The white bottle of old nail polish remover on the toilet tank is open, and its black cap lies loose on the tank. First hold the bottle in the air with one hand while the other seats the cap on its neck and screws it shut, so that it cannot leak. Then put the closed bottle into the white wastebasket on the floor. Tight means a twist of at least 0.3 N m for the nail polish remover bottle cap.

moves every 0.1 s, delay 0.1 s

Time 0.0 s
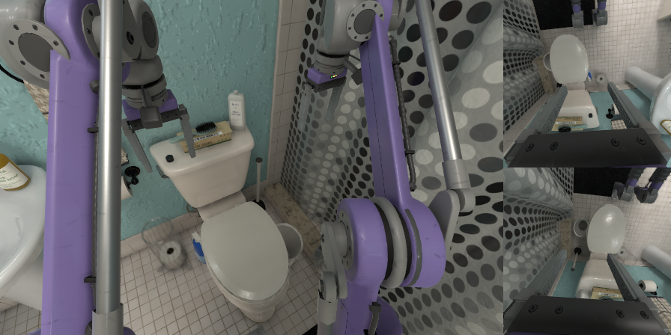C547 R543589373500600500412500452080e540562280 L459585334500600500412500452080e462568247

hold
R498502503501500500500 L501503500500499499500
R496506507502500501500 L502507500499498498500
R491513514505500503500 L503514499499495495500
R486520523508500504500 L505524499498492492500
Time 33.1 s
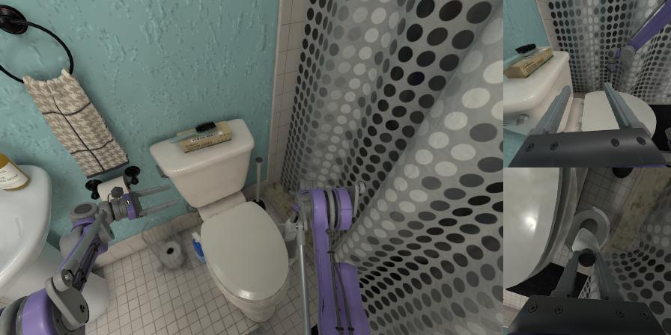C547 R553745394493600499571506570030e547614325 L434658367581526553555500417066e431590260

R500500500 L500502500
R500505500e500506500 L500507500e500507500
R500512499e500513499 L500513500e500514500
R500519499e499519499 L500519500e500521500
R500523500e499524500 L500524499e500523501
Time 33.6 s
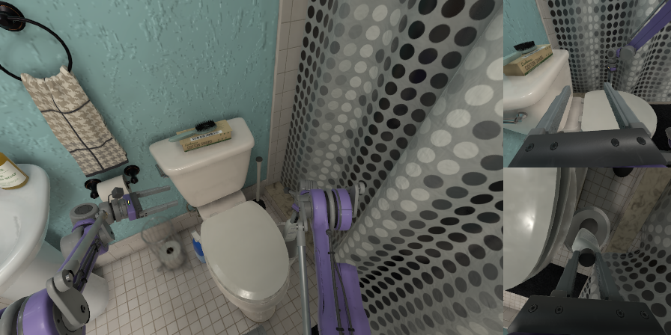C547 R554745393493600499571506570030e547615324 L435659367581526553555500417066e431590260

R500528500e499527502 L500530500e499526502
R500527500e499526501 L500528501e499525502
R500524500499500500500e499524501 L500525500e499524502
R500522500e498522501 L499523500e499523501
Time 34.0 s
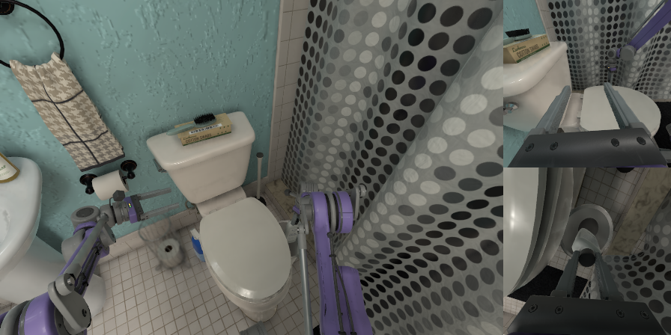C547 R555747391493600499571506570030e548616323 L435660366581526553555500417066e432591259

R500519500e498519501 L499521500e500520500
R500517501e498516500 L500518500e500518500
R500516500e498515501 L500518500e500518500
R500516500e498515500 L500517500e500518500
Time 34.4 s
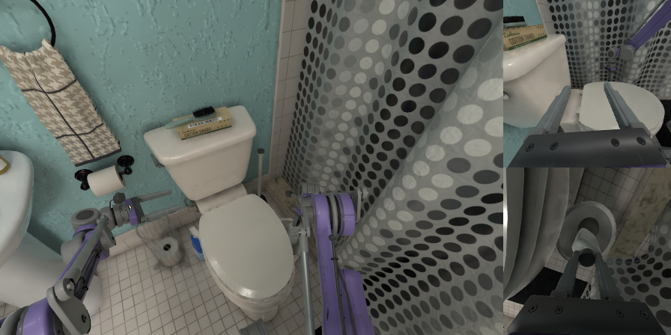C547 R556747389493600498571506570030e549616321 L436660364581526553555500417066e433590257

R500516500e498515501 L500517500e500517500
R500515500e498514501 L500516500e500517500
R500513500e497512500 L500514500e500516500
R500509500501500500500e497509499 L500510499e501513498
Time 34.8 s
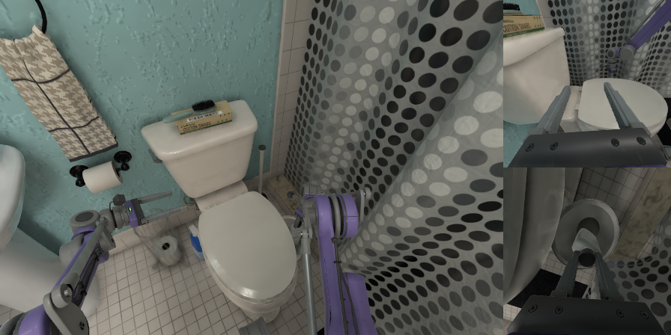C547 R557746387493600498571507570030e549614319 L438659361580526553555500417066e434588254

hold
hold
hold
hold
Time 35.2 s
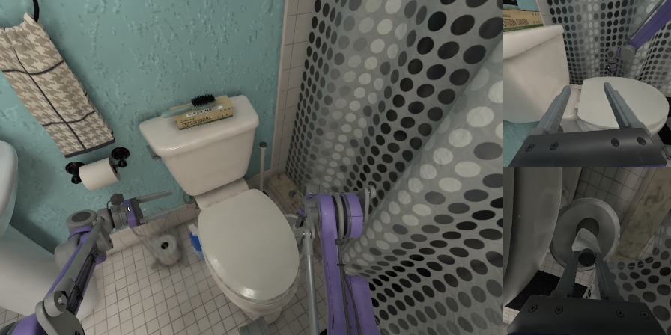C547 R558742385493600499571506570030e549610317 L439655359580526553555500417066e435586252

hold
hold
R499503500
R499508500
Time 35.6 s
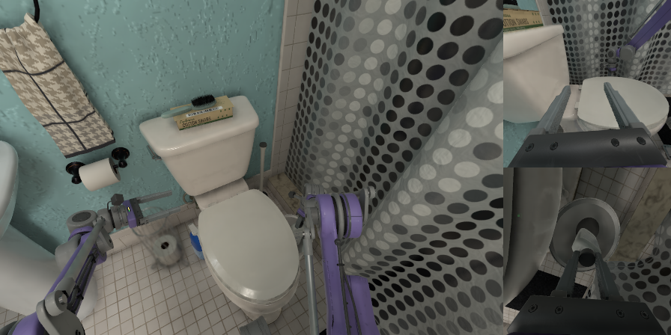C547 R558743385493600499571506570030e549611318 L439656359581526553555500417066e435586252

R500517500
R500525500
R500532500499501500500
R500536500
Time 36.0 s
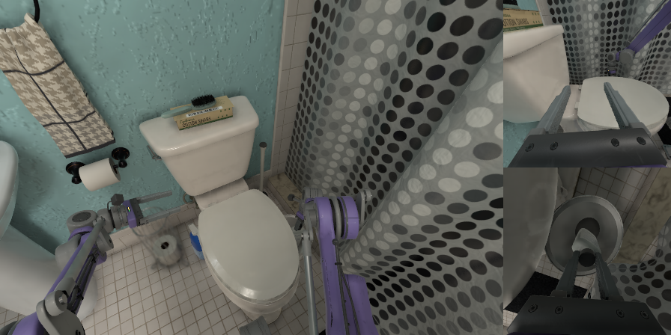C547 R558750385493600499571506570030e550617319 L439656359580526553555500417066e435586252

R500538500
R500537499
R500534499
R499530500
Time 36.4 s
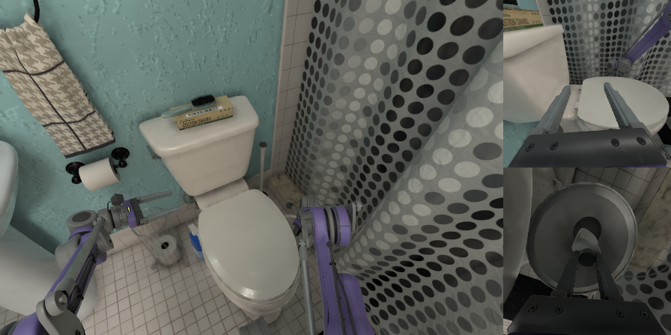C547 R558767385493600498572507569030e551632322 L439656359580526553555500417066e435586252

R499523500
R500517500
R500512500
R500507500
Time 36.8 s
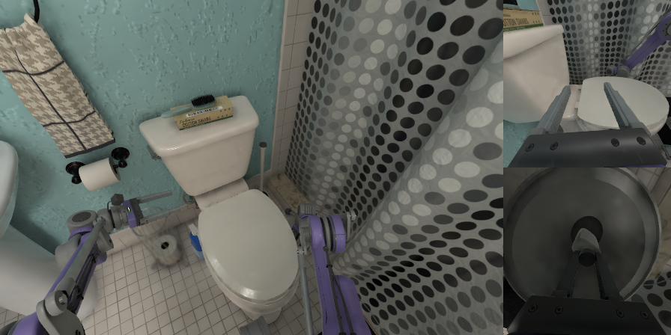C547 R558778385493600498572506569030e551642322 L439656359580526553555500417066e435586252

R500502500
R500500500
hold
hold
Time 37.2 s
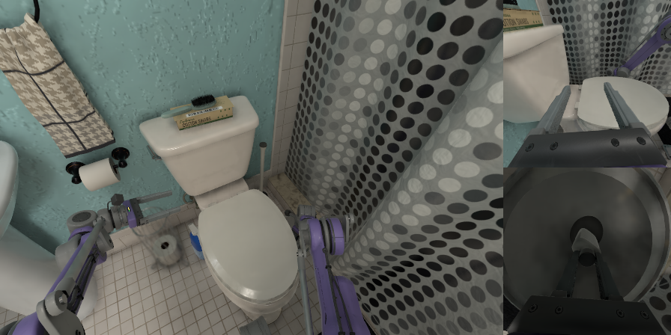C547 R558780385493600498572506569030e551645322 L439656359581526553555500417066e435586252

hold
hold
R500498500
R500497500
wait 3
R500499500500500500523
hold
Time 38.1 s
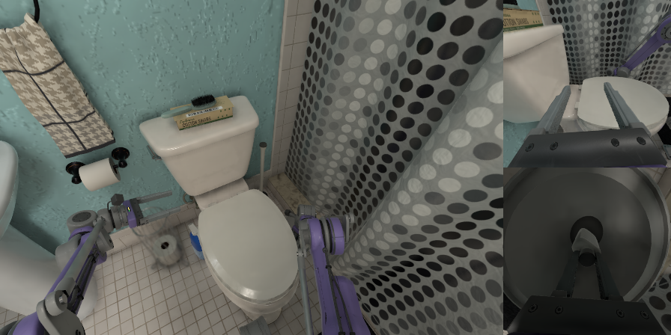C547 R558780385493600498572506569030e551644322 L439656359581526553555500417066e435586252

hold
hold
hold
hold
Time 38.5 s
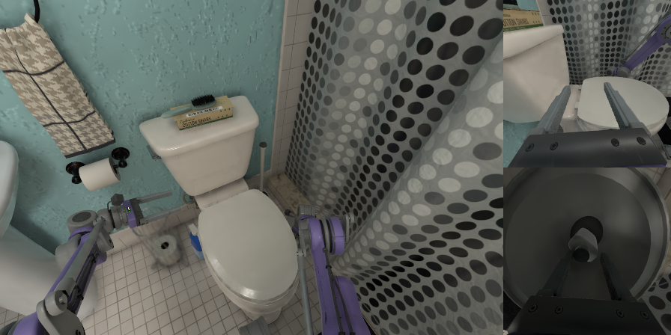C547 R558779385493600498572506569053e551644322 L439656359581526553555500417066e435586252

R500498500
R501494500
R501485500
R501475500
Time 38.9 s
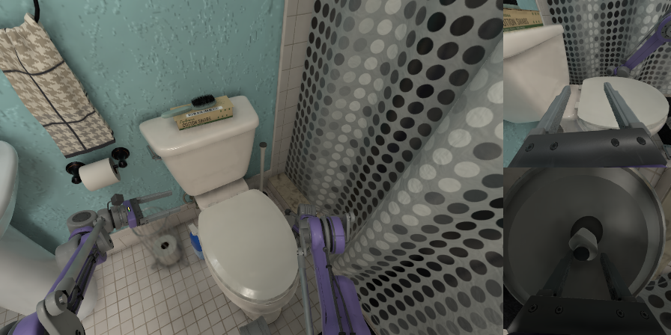C547 R558778385493600498572506569053e551643322 L439656359581526553555500417066e435586252

R501464501
R501454501
R501448500
R500446499
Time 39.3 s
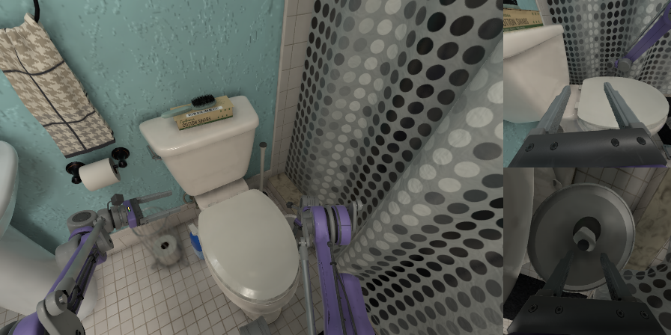C547 R558761385493600498572506569053e550629322 L439656359581526553555500417066e435586252

R500447500
R500450500
R500458500
R500469500
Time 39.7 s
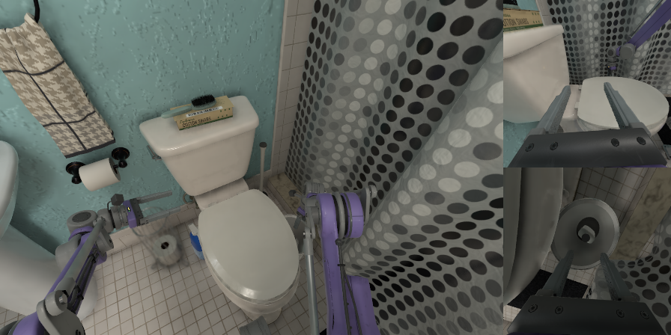C547 R558738385493600498572506569053e549609317 L439656359581526553555500417066e435586252

R500482500
R500492500
hold
hold
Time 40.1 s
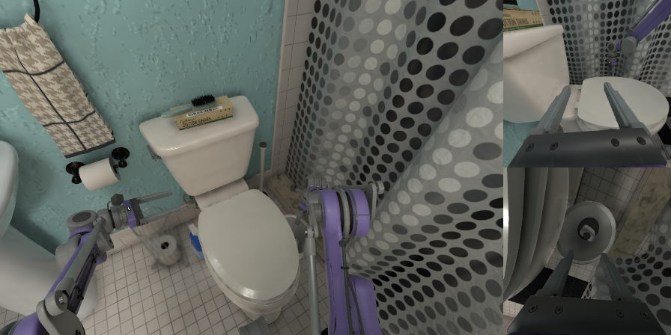C547 R558731385493600498572506569053e549602314 L439656359581526553555500417066e435586252

hold
hold
hold
R500502500
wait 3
